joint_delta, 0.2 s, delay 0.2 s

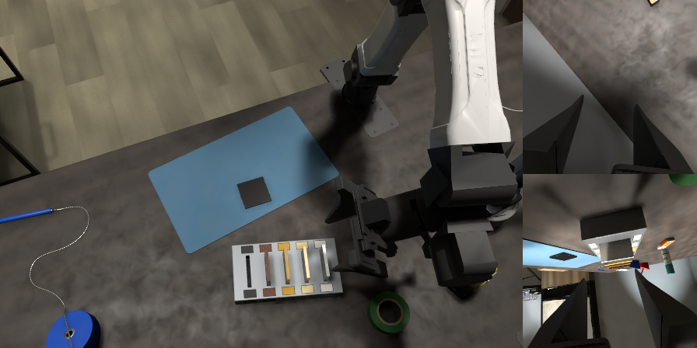R joints 67 16 100 64 143 89, 293 -32 93, 73 -32 -60, 39 92 -2, 72. L joints -17 -18 122 49 74 102, 372 303 154, 48 -14 -86, -81 -45 -38, 75. Camera 483 92 714, -21 -40 -89, -89 45 0

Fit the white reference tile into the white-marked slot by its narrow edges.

R530389500635499544500
